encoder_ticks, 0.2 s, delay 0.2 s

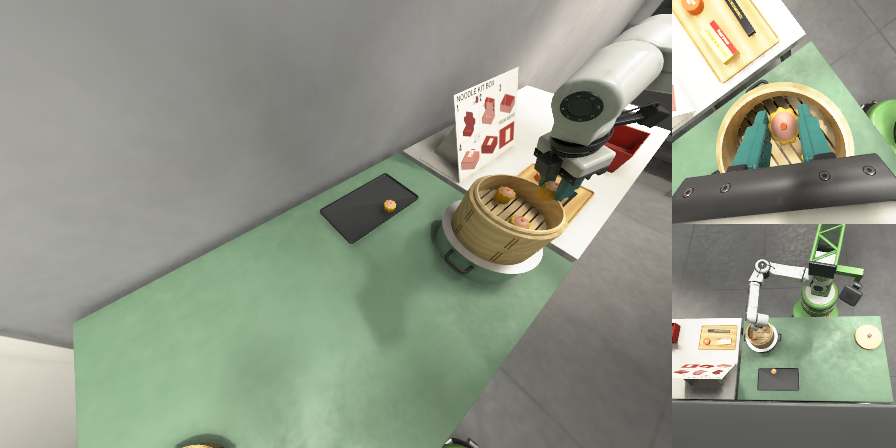R joints 93 97 -94 104 -110 96 113, 644 -397 256, -10 -47 -87, -98 21 0, 32. Torso joints 463. Base. Head -24 52. Camera 511 164 577, 56 -25 -79, -41 -91 0
3102,3156,978,3226,791,3137,3329,32,463,0,0,2048,1776,2641

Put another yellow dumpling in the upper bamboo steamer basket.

3110,3151,971,3227,782,3128,3325,31,463,0,0,2048,1778,2641
